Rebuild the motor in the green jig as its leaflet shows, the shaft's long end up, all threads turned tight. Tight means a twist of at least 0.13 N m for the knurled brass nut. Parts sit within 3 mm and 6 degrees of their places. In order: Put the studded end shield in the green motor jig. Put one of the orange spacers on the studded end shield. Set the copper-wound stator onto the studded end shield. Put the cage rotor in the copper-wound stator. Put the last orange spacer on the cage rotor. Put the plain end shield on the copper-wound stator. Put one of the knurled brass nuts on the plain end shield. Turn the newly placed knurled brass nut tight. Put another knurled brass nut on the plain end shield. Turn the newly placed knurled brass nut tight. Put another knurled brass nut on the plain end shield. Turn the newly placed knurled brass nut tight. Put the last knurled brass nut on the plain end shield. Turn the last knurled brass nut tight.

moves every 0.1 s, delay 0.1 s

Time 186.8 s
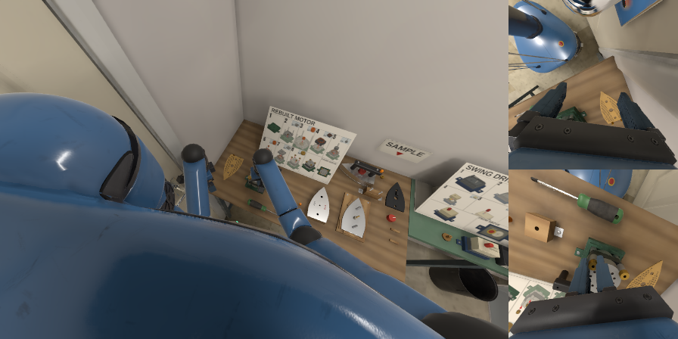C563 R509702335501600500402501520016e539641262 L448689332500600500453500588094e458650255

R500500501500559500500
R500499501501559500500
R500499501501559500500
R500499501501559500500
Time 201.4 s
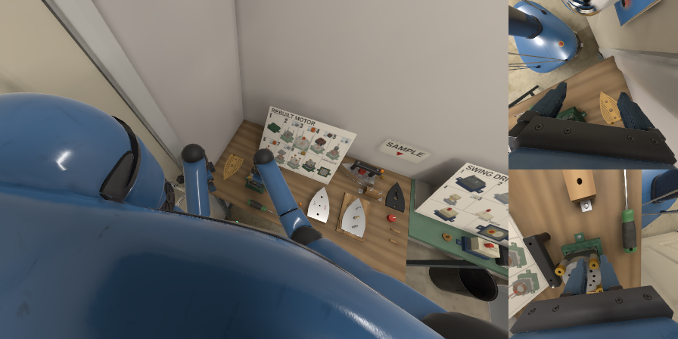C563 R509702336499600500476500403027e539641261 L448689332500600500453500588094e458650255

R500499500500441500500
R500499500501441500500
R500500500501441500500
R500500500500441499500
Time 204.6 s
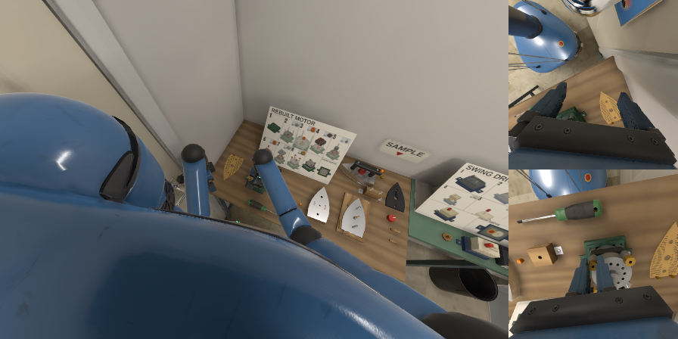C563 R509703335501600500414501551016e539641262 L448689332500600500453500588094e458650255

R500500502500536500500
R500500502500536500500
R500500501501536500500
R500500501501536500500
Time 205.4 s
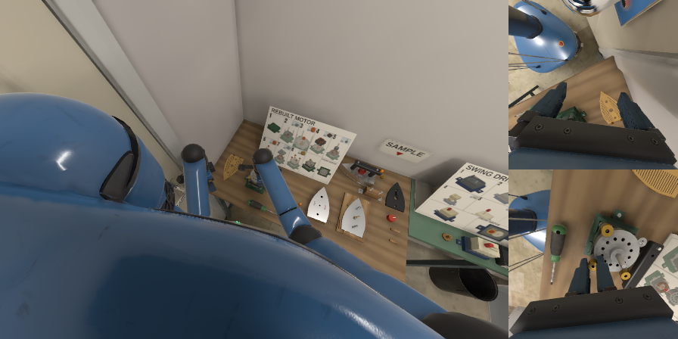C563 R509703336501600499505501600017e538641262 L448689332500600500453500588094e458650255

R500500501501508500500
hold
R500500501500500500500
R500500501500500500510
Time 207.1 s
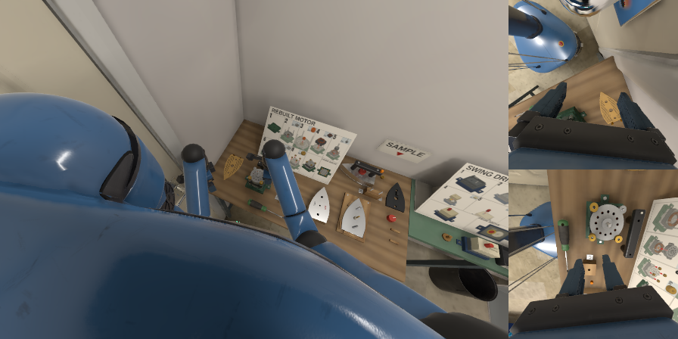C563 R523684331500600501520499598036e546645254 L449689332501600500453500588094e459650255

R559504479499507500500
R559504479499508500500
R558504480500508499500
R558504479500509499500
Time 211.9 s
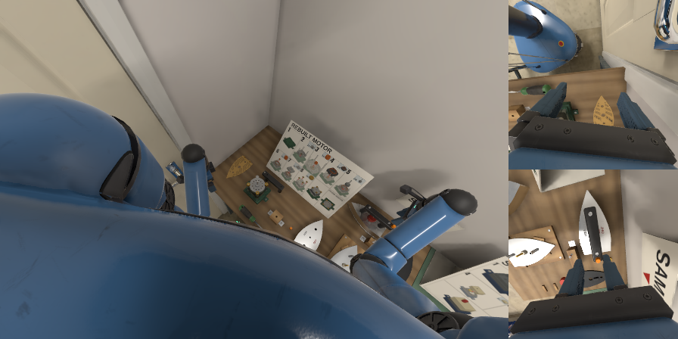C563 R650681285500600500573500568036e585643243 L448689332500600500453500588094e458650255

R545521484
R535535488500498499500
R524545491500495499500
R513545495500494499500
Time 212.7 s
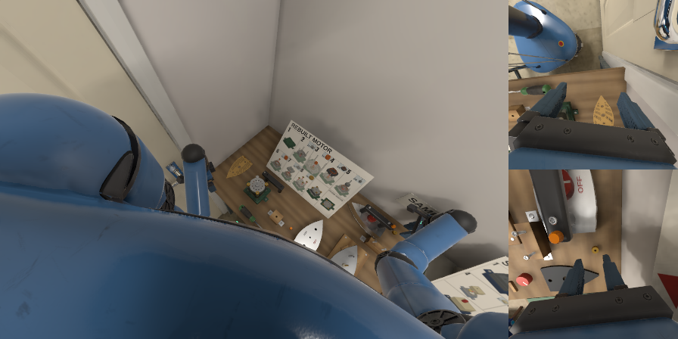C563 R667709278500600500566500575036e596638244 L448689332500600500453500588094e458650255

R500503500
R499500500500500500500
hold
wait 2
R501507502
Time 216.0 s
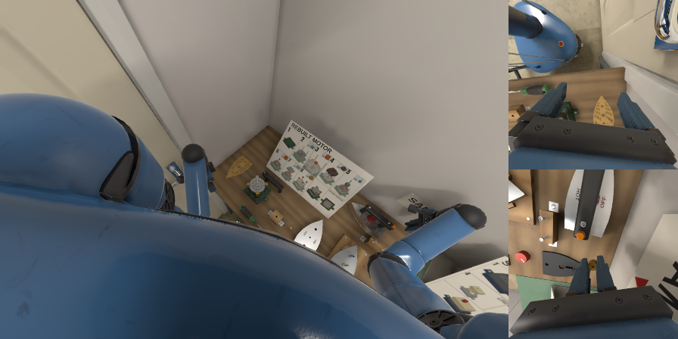C563 R657690282501600501514499599016e587643242 L448689332500600500453500588094e458650255

R445480513499453501500
R443488515499451501500
R443494515500450501500
R442500516500450501500
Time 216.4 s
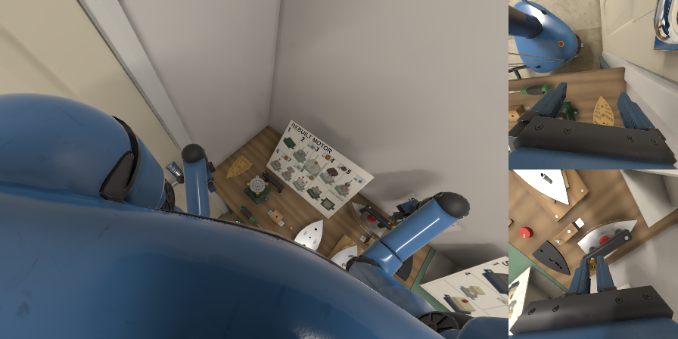C563 R632683288501600500444500583016e573648239 L448689332500600500453500588094e458650255

R442505517500449501500
R444506518500448500500
R445504518500448500500
R445503518500448501500
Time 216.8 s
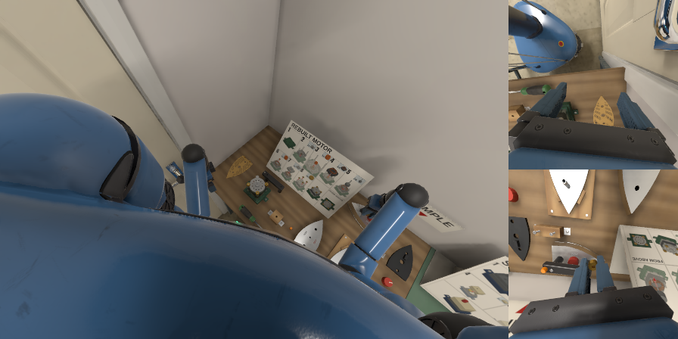C563 R611685295501600500404501529016e562650234 L448689332500600500453500588094e458650255

R447503518500448501500
R447502519500448501500
R448501520500448501500
R448500521500448500500
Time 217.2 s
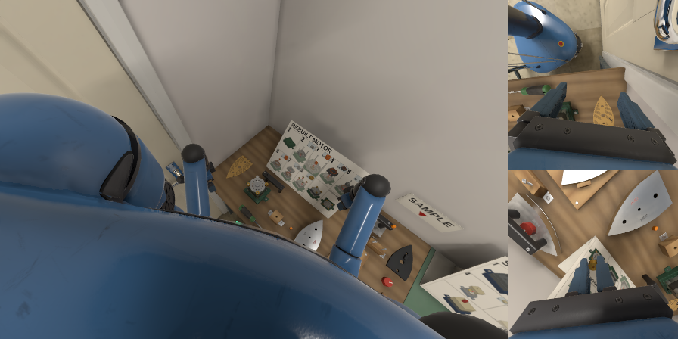C563 R587685303500600500412500453016e558650233 L448689332500600500453500588094e458650255

R448499521500448500500
R447498522500447501500
R447498523500447501500
R447497524500448501500
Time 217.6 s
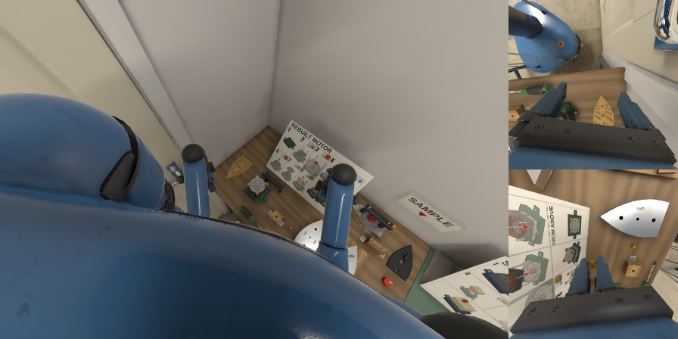C563 R564685312501600500473500404016e556650238 L448689332500600500453500588094e458650255

R447495525500449501500
R446494526500449501500
R446494527500449501500
R446496527501450501500
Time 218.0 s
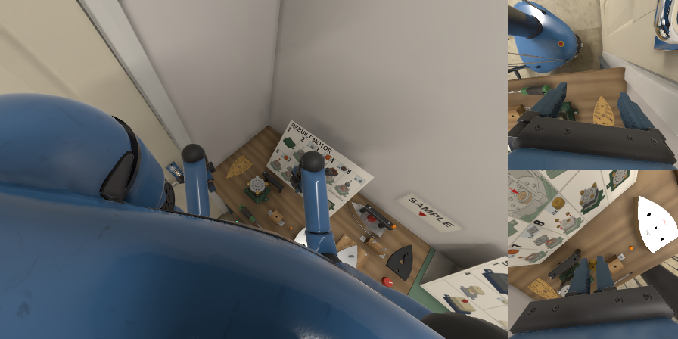C563 R541683323500600500548499412016e550647250 L448689332500600500453500588094e458650255

R446498528501451500500
R446499529500452500500
R447501529500453501500
R451511527500455501500
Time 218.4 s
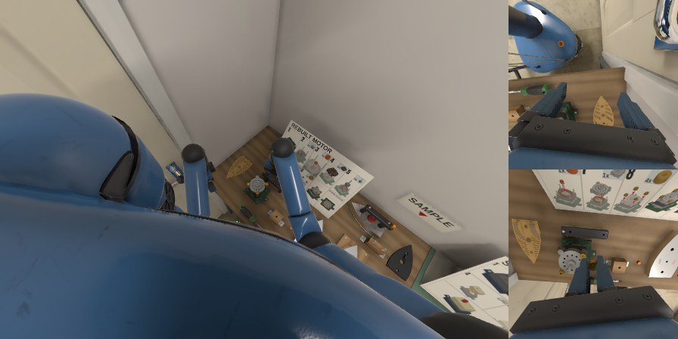C563 R518682336501600500595499468016e540640264 L448689332500600500453500588094e458650255

R459523524501459501500
R476529514501473501500
R491530505501489501500
R499524500501497501500
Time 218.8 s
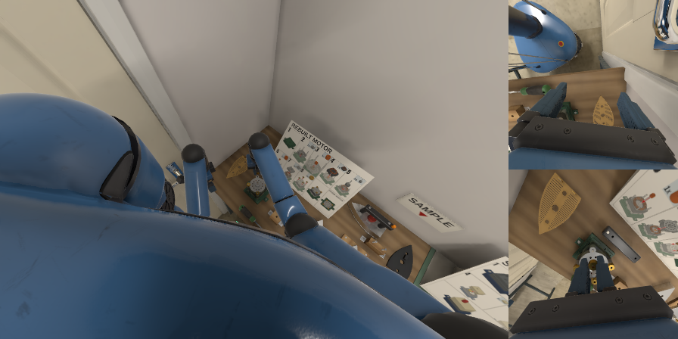C563 R504694344500600500599500517016e535635270 L449689332500600500453500588094e459650254

R501516499
R501508500
hold
hold
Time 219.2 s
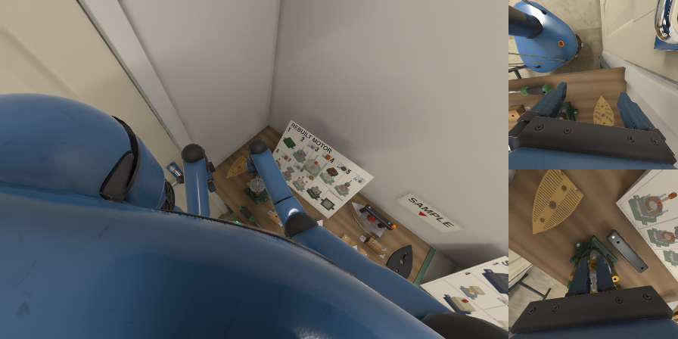C563 R504698344499600500598500518016e535636270 L448689332500600500453500588094e458650255

hold
hold
R501501501500500499500
R501502502
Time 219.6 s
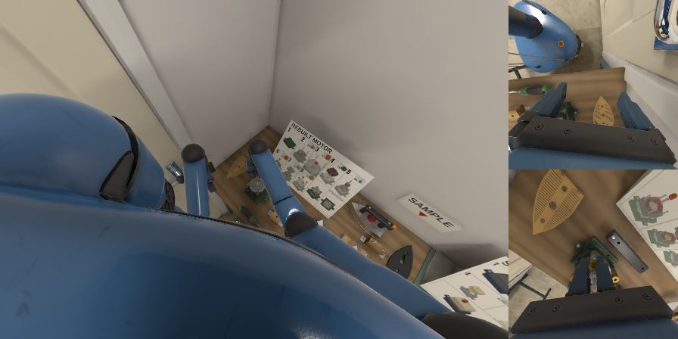C563 R504698344500600500598500518016e535635270 L448689332500600500453500588094e458650255

R500504501
R500505500
R500505500
R500504500
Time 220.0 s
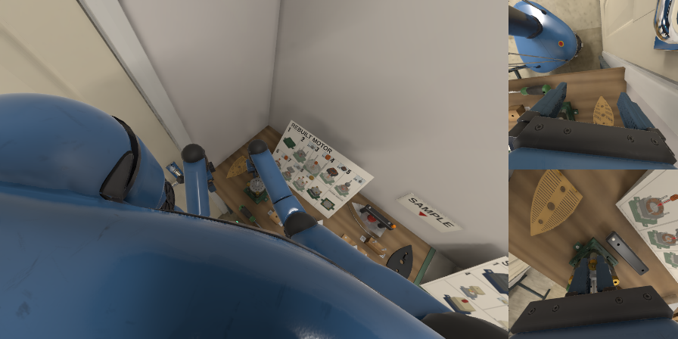C563 R504700344501600500598499518016e535635271 L448689332500600500453500588094e458650255

R500502500
R501503500
hold
hold
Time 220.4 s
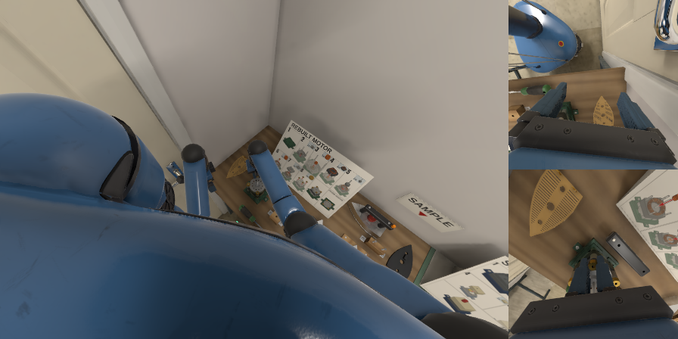C563 R504701345500600500598500518016e535635271 L448689332500600501453500588094e458650255

R501502499
R501501499
R502501499
hold
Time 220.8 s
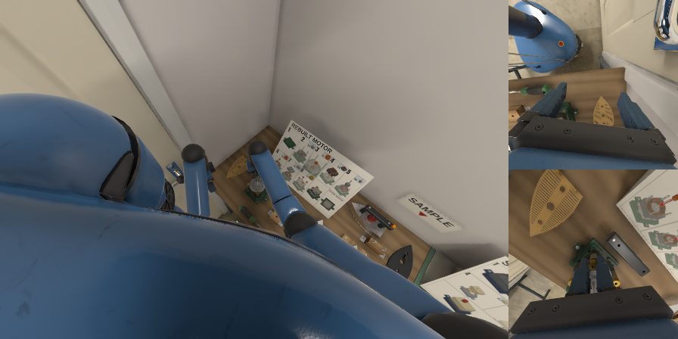C563 R504701344500600500598500518016e535635270 L448689332500600500453500588094e458650255

R501501500
hold
R499499501
hold
R499500500
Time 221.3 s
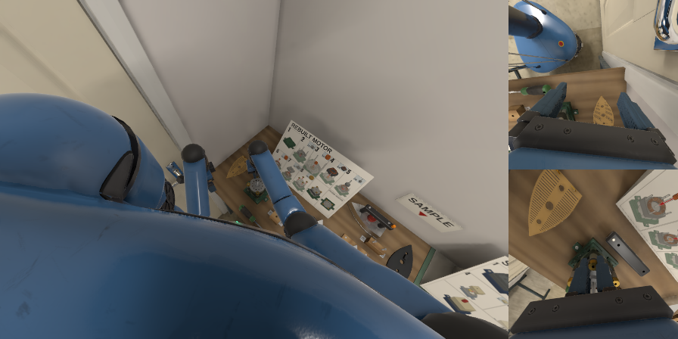C563 R504701344501600500598499518016e534635271 L448689332500600500453500588094e458650255

R499500500500500500500
R499500499
hold
R500499499
hold
R500501500
R500502501
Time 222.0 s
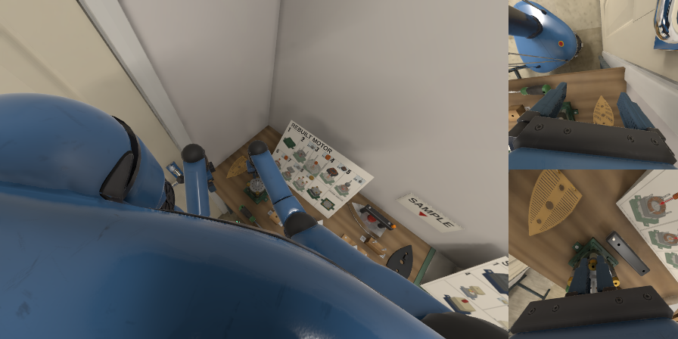C563 R504701344501600500598499518016e535635270 L448689332500600500453500588094e458650255

hold
hold
hold
R500500500500525500500
R500500500500550500500
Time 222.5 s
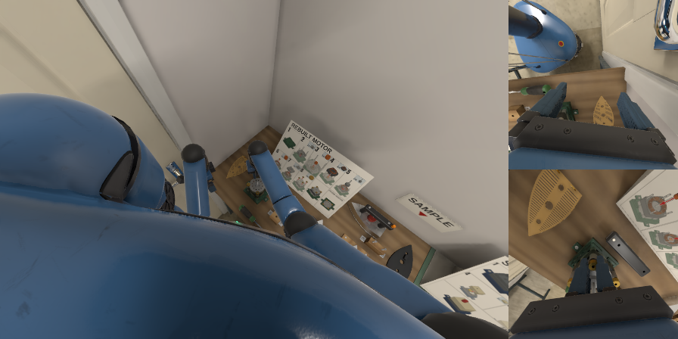C563 R504701344501600500600499502016e534635271 L448689332500600500453500588094e458650255

R500500500500558500504
R500500500500558500500
R500500500500559500500
R500500500500559500500
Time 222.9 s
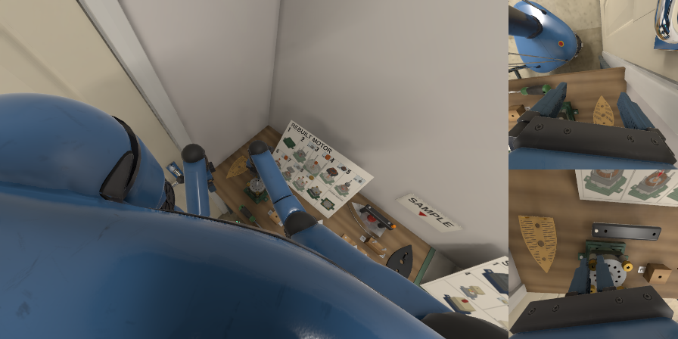C563 R504701344500600499573499432016e535635271 L448689332500600500453500588094e458650255

R500500500500559500500
R499500500500558500500
R499500500500558500500
R499500500500559500500
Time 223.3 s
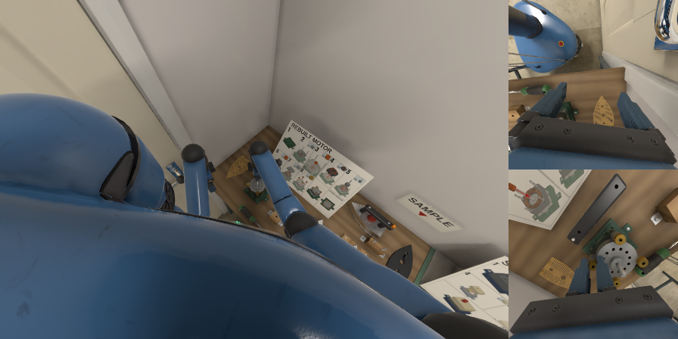C563 R505701344500600499492499400016e535635271 L448689332500600500453500588094e458650255

R499500500501559500500
R499500500501559500500
R499500501500558501500
R499500501500558501500
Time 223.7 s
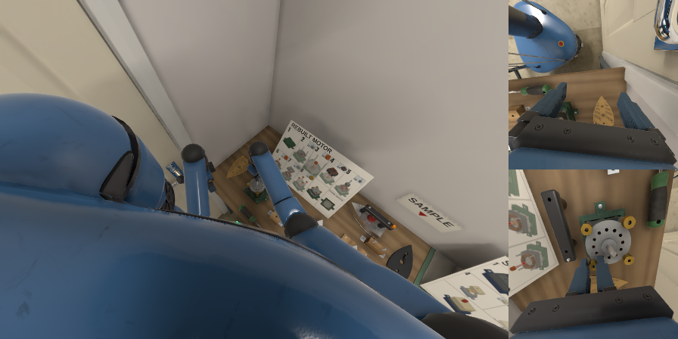C563 R505701343500600500417500445016e535636270 L448689332500600500453500588094e458650255

R499500501500559500500
R499500501500559500500
R499500501501559500500
R499500501501558500500
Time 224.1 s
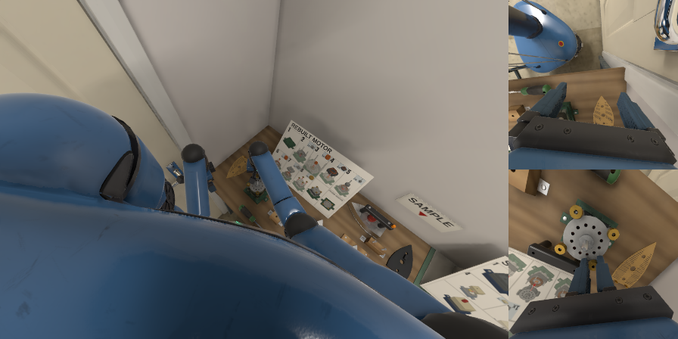C563 R504701343500600500405500531016e535636270 L448689332500600500453500588094e458650255

R500500502500558500500
R500500502500559500500
R500500502501559500500
R500500502501559500500
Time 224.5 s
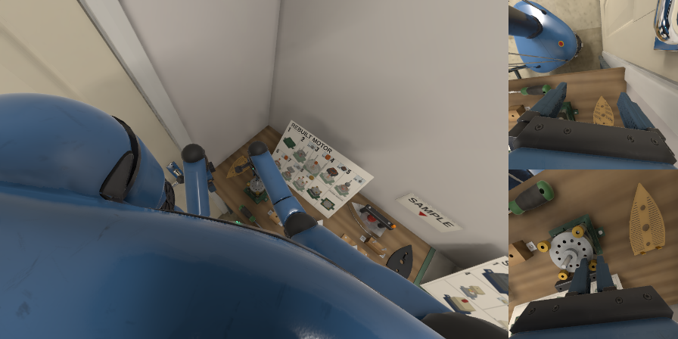C563 R504701344500600500465500594016e535635271 L448689332500600500453500588094e458650255

R500500501501559500500
R500500501501558500508
R501500501500558500500
R501500501500551500511
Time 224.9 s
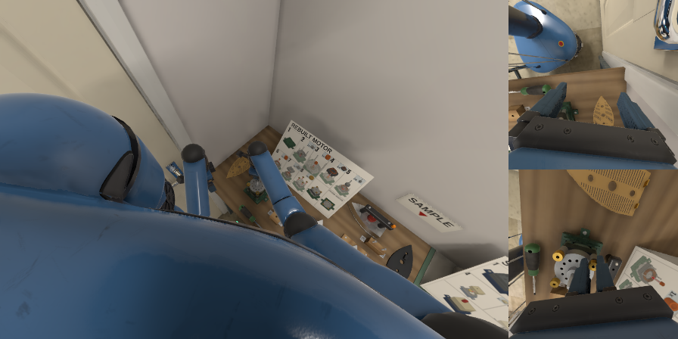C563 R504702344501600500551500586016e534635271 L448689332500600500453500588094e458650255

R501500500501509500500
R501500499501464500500
R501500499500445500500
R500500500500442500500
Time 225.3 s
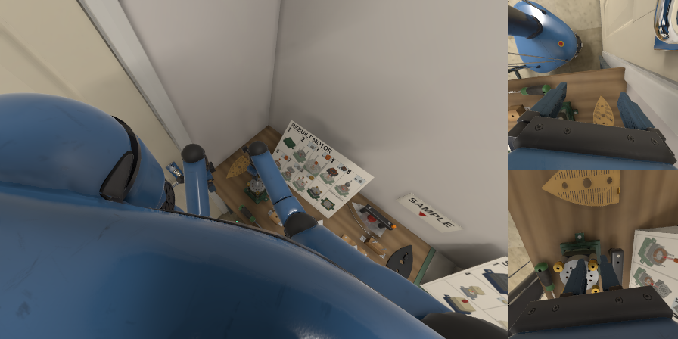C563 R504702344500600501545499589027e535635270 L448689332500600500453500588094e458650255

R500500500500441500500
R500500500500441499500
R500499500500441499500
R499499500500442500500
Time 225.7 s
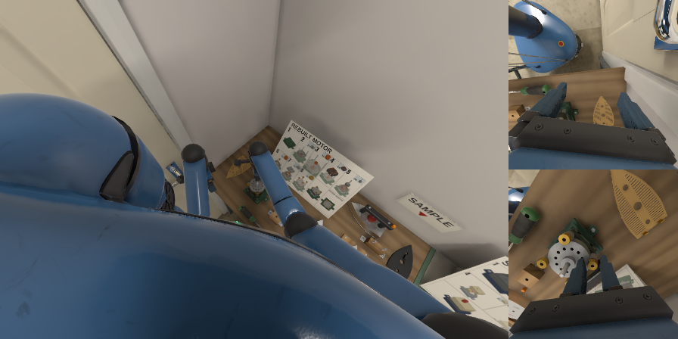C563 R504702344501600501458499591027e535635270 L448689332500600500453500588094e458650255

R500500499500442500500
R500500499500441500500
R500500500500441500500
R500500500500441500500
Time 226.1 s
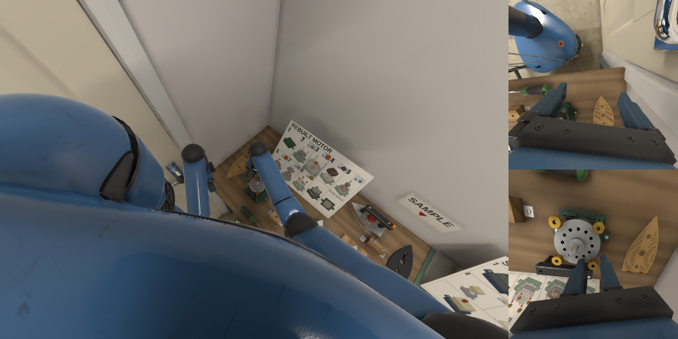C563 R504702344499600501401499513027e535636270 L448689332500600500453500588094e458650255

R500500500500441499500
R500499500500442499500
R500499500500442500500
R500500500499441500500
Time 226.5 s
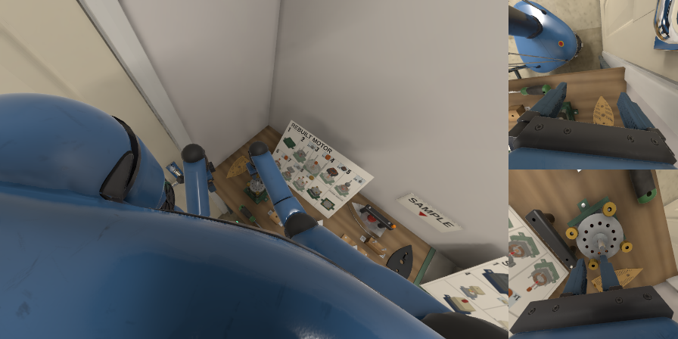C563 R504702344500600501421500439027e535636270 L448689332500600500453500588094e458650255

R500500500500441500500
R500499500500442500500
R501500499500442499500
R500500499500441499500
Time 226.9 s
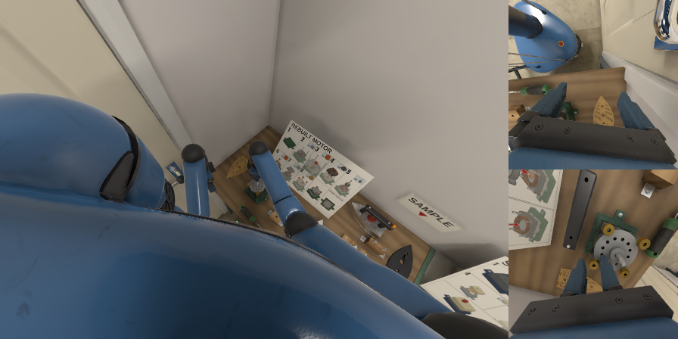C563 R504701344500600500498500400027e535635271 L448689332500600500453500588094e458650255

R500500499500441500500
R500500500500441500500
R500500500500442500500
R500500500500442500492
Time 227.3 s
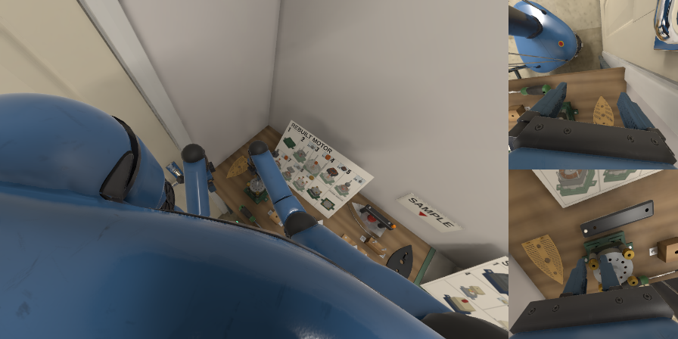C563 R504702344500600500578499437027e535635271 L448689332500600500453500588094e458650255

R500500500500441500500
R500500500500449500482
R500499500500491500500
R500499500500536500500
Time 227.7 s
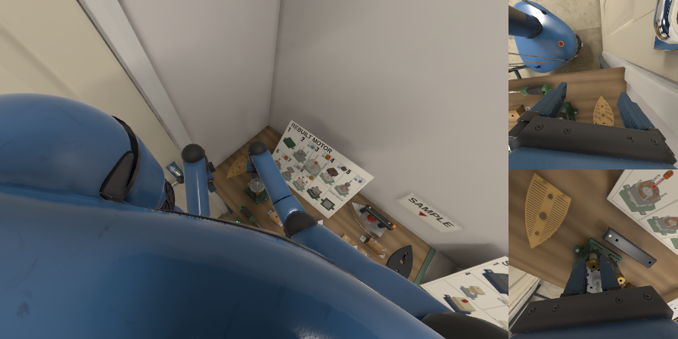C563 R504702344501600500600499500016e535635271 L448689332500600500453500588094e458650255

R500499500500556500500
R500499500500558500500
R499499500500558500500
R499499500500559500504
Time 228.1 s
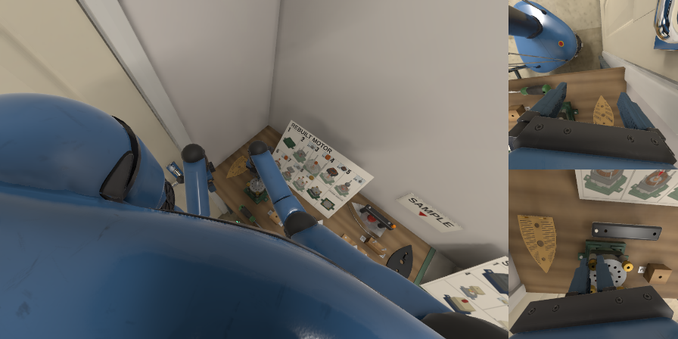C563 R504702344500600499573499432016e535635271 L448689332500600500453500588094e458650255

R499499500500559500500
R499499500501559500500
R499499500501559500500
R499499501500559500500
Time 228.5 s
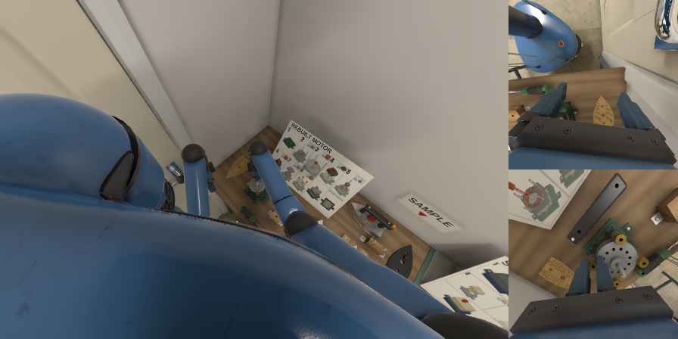C563 R504702344500600500491500400016e535635270 L448689332500600500453500588094e458650255

R499499501500558501500
R499499501501559500500
R499499501501559500500
R499499502501559501500
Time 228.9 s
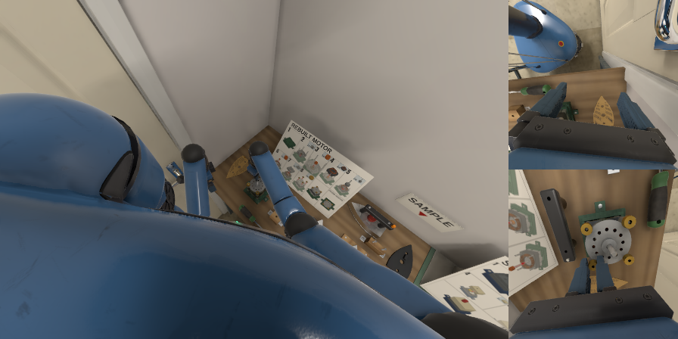C563 R504702344500600500417500445016e535636270 L448689332500600500453500588094e458650255

R499499502500558501500
R499499502501558500500
R500499502501559500500
R500499502501559501500
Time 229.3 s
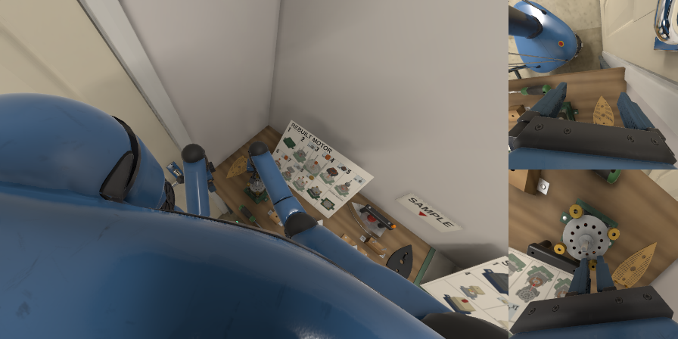C563 R504702344500600500405500531016e535635270 L448689332500600500453500588094e458650255

R500499502501559500500
R500499502501558500500
R501499502501558500500
R501499501501559500500
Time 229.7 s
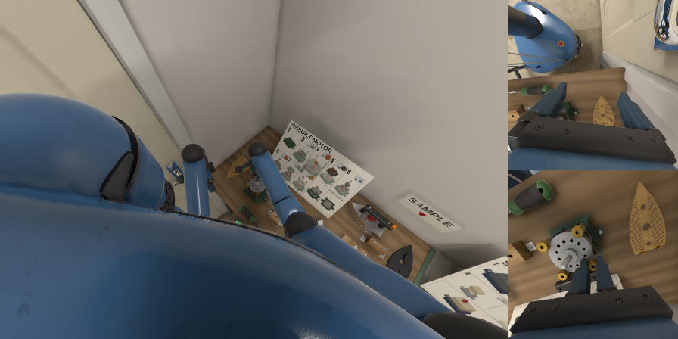C563 R504702344500600500464500593016e535635270 L448689332500600500453500588094e458650255

R501499501501559500500
R501499501501559500511
R501499501501559500500
R501499500500555500500
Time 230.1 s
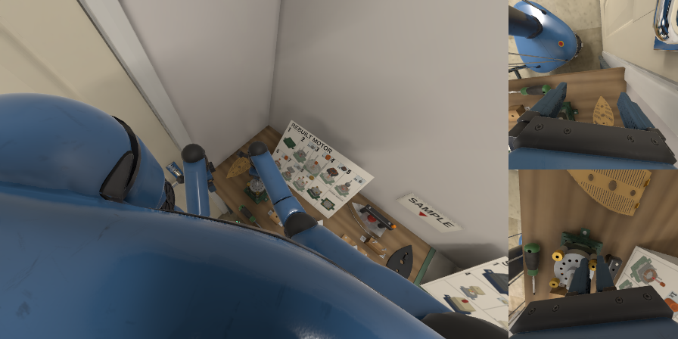C563 R504702344501600500552500586016e535635270 L448689332500600500453500588094e458650255

R501499500500534500500
hold
hold
hold
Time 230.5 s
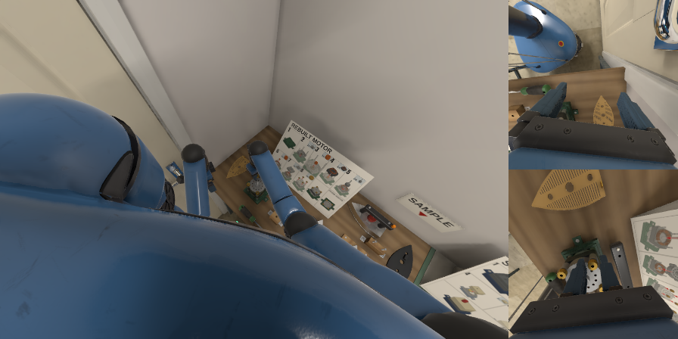C563 R504702344500600500582500558027e535635271 L448689332500600500453500588094e458650255

hold
hold
R500500500500475500500
R500500500500450500500
R500500500500443500500
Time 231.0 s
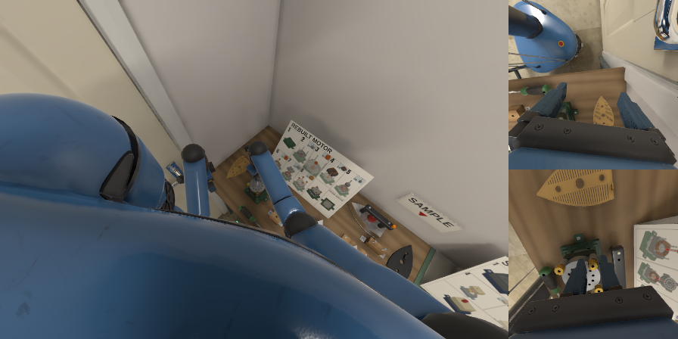C563 R504702344501600500555500584027e535635270 L448689332500600500453500588094e458650255

R500500500500442500500
R500500500500441500500
R500500500500441500500
R500499500500441500500
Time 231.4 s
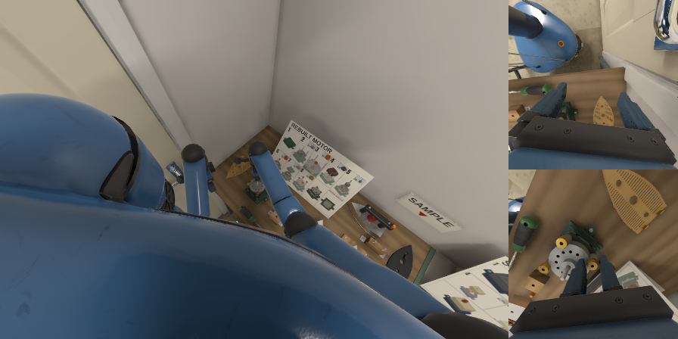C563 R504702344500600501469500595027e535635270 L448689332500600500453500588094e458650255

R500499500500441500500
R500500500500442500500
R500500500500442500500
R500500500500441500500
